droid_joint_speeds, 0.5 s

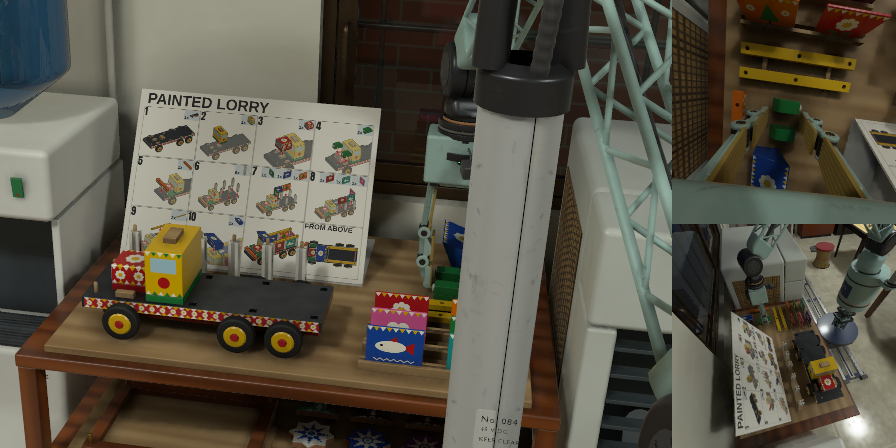R joints -16 50 86 1 48 14, 864 240 47, -6 0 -100, 0 100 0, 63. Torso joints 153. Camera -606 243 756, 91 12 -40, 15 -99 4

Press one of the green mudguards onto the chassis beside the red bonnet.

[0.00, 0.02, 0.00, 0.00, -0.01, 0.00, 0.64, 0.000]
